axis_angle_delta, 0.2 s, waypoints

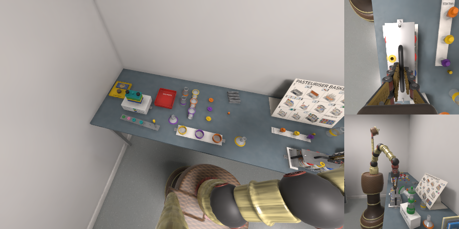R 421 -622 148, 0 0 -100, 100 7 0, 11. Base. Camera 38 202 893, 45 15 -88, 30 -95 -1

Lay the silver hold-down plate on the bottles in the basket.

position: 0.1 0.0 0.0; rotation: 0.79 0.59 0.16 0.1; gripper: 2.1
base: 0.0 0.0 0.0
